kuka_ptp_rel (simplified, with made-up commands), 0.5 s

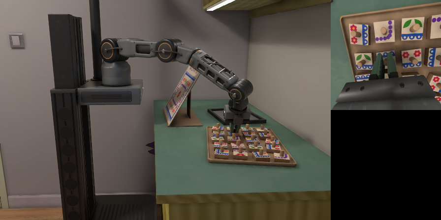R joints 36 82 38 22 74 -130, 572 -287 46, 4 41 -91, 100 -8 0, 11. Torso joints 587. Base. Camera 247 -1405 406, 4 97 -24, 100 -4 0

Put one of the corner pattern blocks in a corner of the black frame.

PTP_REL {A1 -1.77, A2 -12.31, A3 14.87, A4 2.69, A5 -5.41, A6 6.47}
GRIP(0.0)
